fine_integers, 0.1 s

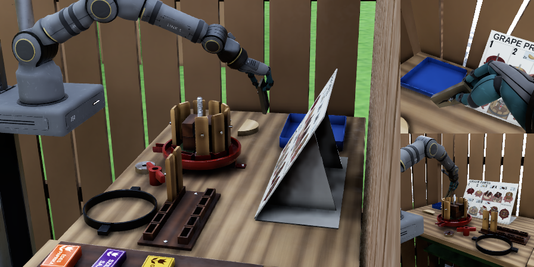R 693 161 201, 4 52 -85, 99 -11 -2, 9, tips 13 26 105, 20 48 106, 5 47 106. Base. Camera 983 -1474 670, -27 90 -35, 96 27 -4
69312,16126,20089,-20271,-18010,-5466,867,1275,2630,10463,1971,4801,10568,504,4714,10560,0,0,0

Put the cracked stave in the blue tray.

70054,20607,16146,-20819,-16574,-6797,0,1294,3166,10339,1934,4597,10505,567,4405,10442,-8,8,1
